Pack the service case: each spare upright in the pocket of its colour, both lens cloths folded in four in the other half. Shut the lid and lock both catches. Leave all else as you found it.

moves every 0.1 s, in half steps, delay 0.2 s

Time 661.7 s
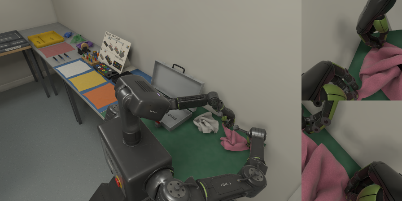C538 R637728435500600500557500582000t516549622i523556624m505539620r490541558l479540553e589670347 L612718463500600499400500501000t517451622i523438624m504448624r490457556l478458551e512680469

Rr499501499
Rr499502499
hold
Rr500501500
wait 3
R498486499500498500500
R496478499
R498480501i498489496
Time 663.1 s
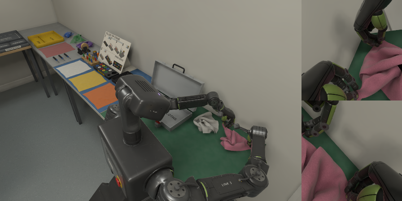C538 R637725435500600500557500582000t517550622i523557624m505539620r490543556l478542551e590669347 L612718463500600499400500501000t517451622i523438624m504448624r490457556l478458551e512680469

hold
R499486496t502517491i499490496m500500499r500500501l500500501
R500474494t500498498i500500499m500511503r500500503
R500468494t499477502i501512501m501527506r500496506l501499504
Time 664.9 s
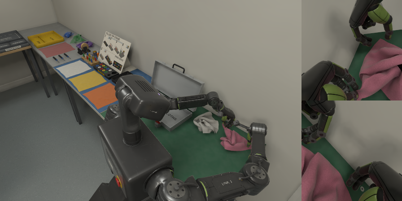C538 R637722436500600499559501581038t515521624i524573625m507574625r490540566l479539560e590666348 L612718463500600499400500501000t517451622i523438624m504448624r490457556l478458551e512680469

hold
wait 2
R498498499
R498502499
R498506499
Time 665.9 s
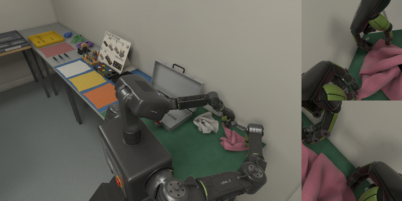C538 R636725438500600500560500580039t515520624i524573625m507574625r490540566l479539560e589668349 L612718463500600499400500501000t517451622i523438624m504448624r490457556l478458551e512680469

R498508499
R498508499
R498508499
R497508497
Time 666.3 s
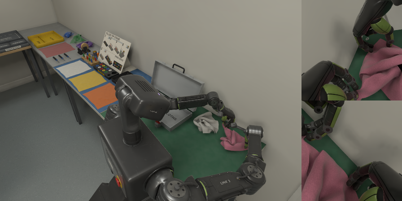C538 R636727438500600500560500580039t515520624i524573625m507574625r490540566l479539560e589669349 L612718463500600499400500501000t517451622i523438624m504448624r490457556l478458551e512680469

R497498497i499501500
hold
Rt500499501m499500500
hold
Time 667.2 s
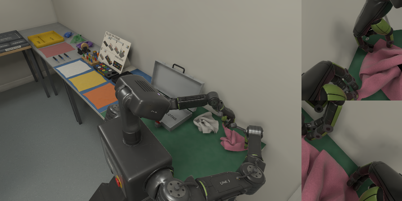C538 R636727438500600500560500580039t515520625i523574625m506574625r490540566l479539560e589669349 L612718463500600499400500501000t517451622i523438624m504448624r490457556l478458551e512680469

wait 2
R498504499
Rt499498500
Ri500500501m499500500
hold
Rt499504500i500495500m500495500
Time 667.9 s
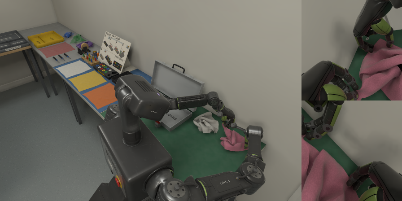C538 R636727438500600500560500580039t515520624i524573626m506574625r490540566l479539560e588669349 L612718463500600499400500501000t517451622i523438624m504448624r490457556l478458551e512680469

R497506497t500505500i500494500
Rt500505500i500493500m500495500
Rt500506499i500497499m500495500
R495508497t500506500m500495500
Rt500505500m500495500
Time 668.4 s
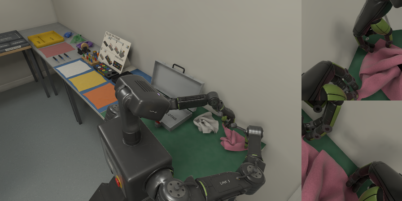C538 R636727438501600500560499580034t515522625i524572626m506569625r490540566l479539560e589669349 L612718463500600499400500501000t517451622i523438624m504448624r490457556l478458551e512680469

Rt500505500i499499500m500495500
Rt500506500m500495500
Rm500495500
Rt501502500m500494500
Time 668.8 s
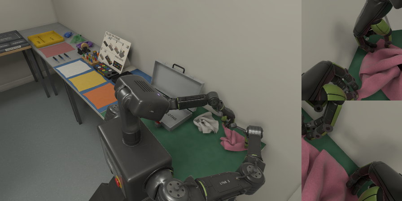C538 R636727438500600500560500580026t515526625i524570625m506563625r490540566l479539560e588669349 L612718463500600499400500501000t517451622i523438624m504448624r490457556l478458551e512680468

Rm500494500
Rm500494500
Rt501502499m500494499
Rt501511498i500496500m500496498
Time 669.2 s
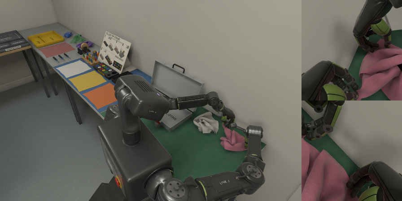C538 R636727438500600500560500580023t514526625i523570626m506557626r490540566l479539560e588669350 L612718463500600499400500501000t517451622i523438624m504448624r490457556l478458551e512680468

Rt502523494i499490498m499491495r500500497l500500498
R497506497t504533488i499485496m499487493l500500497
Rt503528488i499483495m499489494r500500497
Rt502517492i499488496m499491495r500500497l501501497
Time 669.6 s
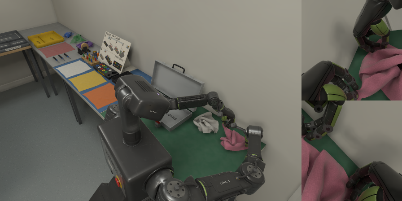C538 R636727438501600500560499580003t516540622i523567625m506549623r490540565l479539558e588669350 L612718463500600499400500501000t517451622i523438624m504448624r490457556l478458551e512680468

Ri499492498m498493497r500500497
R498496499500500500500t496487507i501506502m500503505r500500504l500500503
Rt497488507m501504506
R498498499t496491505
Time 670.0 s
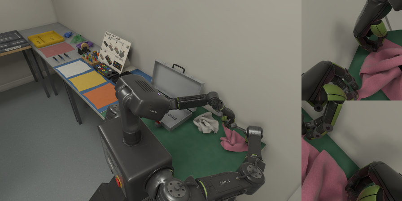C538 R636728438501600500560499580000t519552618i523560624m506542620r490540561l479540555e588669349 L612718463500600499400500501000t517451622i523438624m504448624r490457556l478458551e512680469

Rt497498502i500504501r500501501
hold
R498494499t497500501
R498482499t497500501
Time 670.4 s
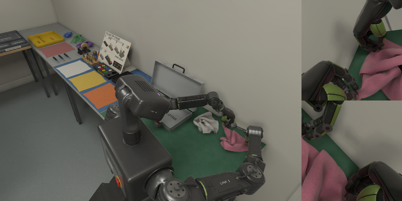C538 R636728438500600500560500580000t518545623i524563624m506544624r490540566l479539559e588669349 L612718463500600499400500501000t517451622i523438624m504448624r490457556l478458551e512680469

R498474501t497500501
R498478499t497502500i500498500m500500499
Rt499512494i499492498m499494496r500500497l500500498
Rt500522488i498487496m498489493
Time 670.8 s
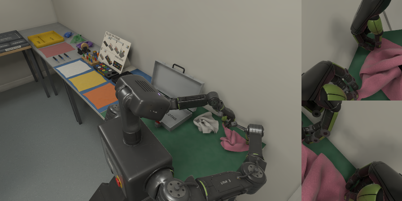C538 R636724438501600500560500580000t518548624i524566625m506545625r490540566l479539559e589668349 L612718463500600499400500501000t517451622i523438624m504448624r490457556l478458551e512680469

Rt501524486i498487496m498492493r500500497l501500497
Rt500519488i499489496m499496495
R498496499500504500500t499501497i500498499m501510502r499500500l501500500
R498494499500510500500t498478503i500513501m502529506r500500502l500500502
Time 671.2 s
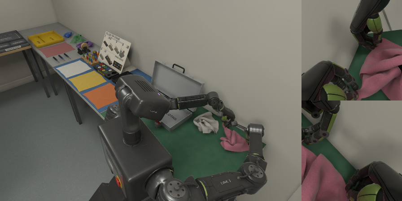C538 R636724438500600500560500580000t518554621i523562625m505540620r490540563l479539557e589668349 L612718463500600499400500501000t517451622i523438624m504448624r490457556l478458551e512680469

R497492497500514500500t497458504i501519501m502539505l500500503
R496492495500516500500i500518501m501530503r500500502
R498490494500518500500t499477501i500509500m499515500r500500502
R498490494500520500500
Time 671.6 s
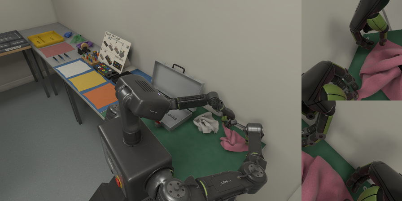C538 R636723438500600500566500575035t515526624i524577626m507574626r490540565l479539559e589667349 L612718463500600499400500501000t517451622i523438624m504448624r490457556l478458551e512680469

R498490494500520500500
R496492495500520500500
R496490495500520500500
R496490495500518500500
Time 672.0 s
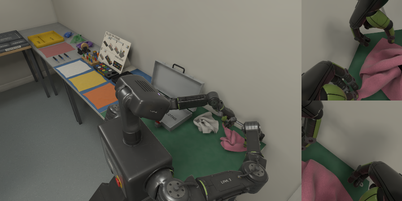C538 R636722437500600500576500565056t515511624i524582626m506582625r490540566l479539559e590666349 L612718463500600499400500501000t517451622i523438624m504448624r490457556l478458551e512680469

R498490494500518500500
R498492494500518500500
R497492497500516500500
R497492497500514500500
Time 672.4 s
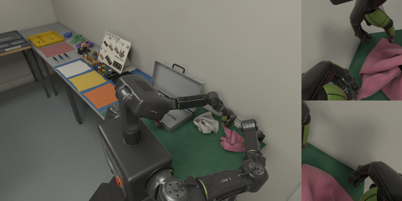C538 R636720436500600500584500554056t515511624i524582625m506582625r490540566l479539559e590664349 L612718463500600499400500501000t517451622i523438624m504448624r490457556l478458551e512680469

R497494497500510500500
R497496497500508500500
R498496499
hold
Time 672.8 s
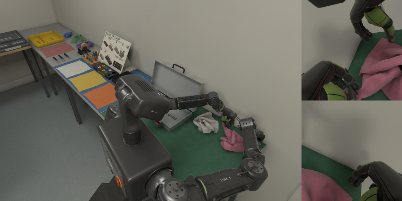C538 R636719435499600500589500546056t515511624i524582625m506582625r490540566l479539559e589664350 L612718463500600499400500501000t517451622i523438624m504448624r490457556l478458551e512680469

hold
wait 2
R490504494499504498500t500503500m500499500
R480512489499510498500t500509500i500497500m500496500r500500499
R476516488499512498500t500503500i500496500r499500500
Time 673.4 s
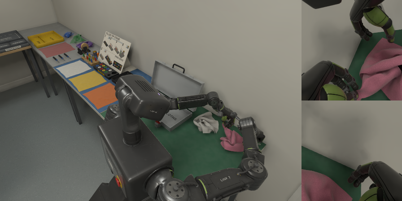C538 R636719435499600500590500544056t515511624i524582625m506582625r490540566l479539559e589663350 L612718463500600499400500501000t517451622i523438624m504448624r490457556l478458551e512680469

R478514489501510498500t500508499i500496500m500496499r500500499
R486508494499506498500t500498500i500498500m500499500r500500501
Rr500500501
Rr500500501
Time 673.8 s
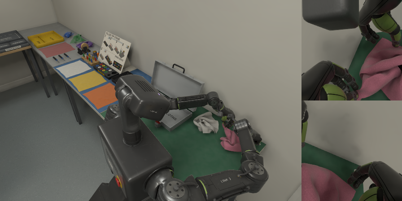C538 R632722433501600501593499538046t515518624i524579626m506578625r490540566l479539559e590665348 L612718463500600499400500501000t517451622i523438624m504448624r490457556l478458551e512680469

Rr500500499
Rr500500499
R498500499
R498506499
R498510499
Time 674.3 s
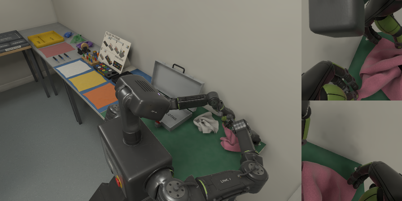C538 R631723433501600500593499537048t515515624i524578626m506578625r490540566l479539559e590665349 L612718463500600499400500501000t517451622i523438624m504448624r490457556l478458551e512680469

R499510498
R499508498
R498508499
R498510501
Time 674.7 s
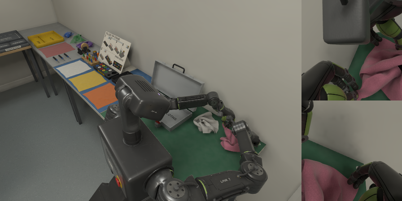C538 R631725433501600500593499537048t515515624i524578626m506578625r490540566l479539559e589666349 L612718463500600499400500501000t517451622i523438624m504448624r490457556l478458551e512680469

R498510501502502499500
R498508499
R498498499500500500500
hold
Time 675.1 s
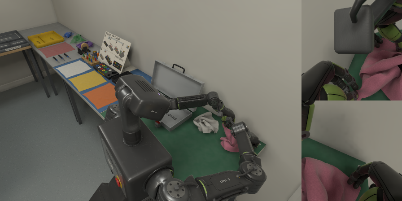C538 R631727433501600500593499536048t515515624i524578626m506578625r490540566l479539559e589667349 L612718463500600499400500501000t517451622i523438624m504448624r490457556l478458551e512680469

hold
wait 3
Rt501502500i500499500m500499500
Rt500505500i500495500m500495500
R498502499i500495500m500495500
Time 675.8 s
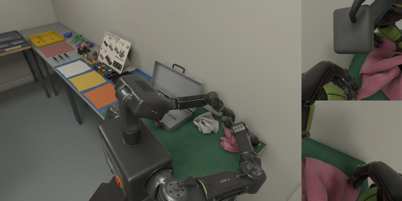C538 R631727433501600500593499536048t515515624i524578626m506578625r490540566l479539559e589667349 L612718463500600499400500501000t517451622i523438624m504448624r490457556l478458551e512680469

Rt500505500i500495500m500495500
R499504498t501505500i500495500m500495500
Rt501505500i500494500m500495500
R499506498t501506500i500494500m500495500
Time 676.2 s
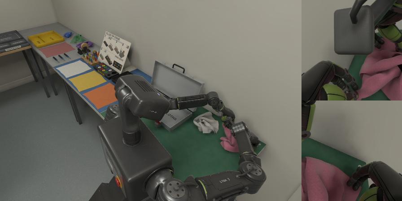C538 R631727433501600500593499536041t514517625i524573626m506573625r490540566l479539559e589667349 L612718463500600499400500501000t517451622i523438624m504448624r490457556l478458551e512680469

Ri500494500m500495500
Rt501502500i500494500m500495500
Ri500494500m500495500
Ri500494500m500495500
